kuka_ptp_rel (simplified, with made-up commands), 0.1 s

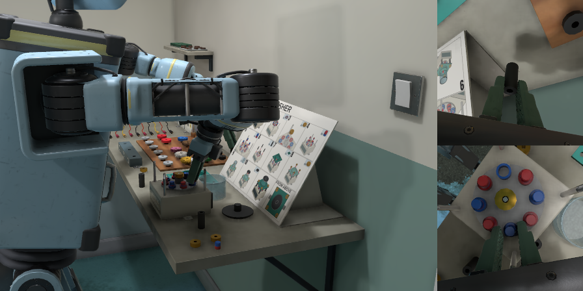R joints 101 14 -104 102 -75 65 -58, 329 38 98, -26 21 -94, 63 77 0, 20. L joints 105 54 -113 83 104 -48 -21, 567 334 93, 30 -28 -91, 70 71 1, 17. Torso joints 507. Base. Camera -44 -1129 529, 34 90 -27, 93 -36 1

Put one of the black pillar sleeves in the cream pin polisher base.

R: PTP_REL {A1 1.43, A2 0.60, A3 0.43, A4 1.43, A5 0.39, A6 0.13, A7 2.65}
L: PTP_REL {A1 1.81, A2 2.44, A3 -0.14, A4 3.27, A5 -0.75, A6 -1.39, A7 1.20}
L: GRIP(13.7)
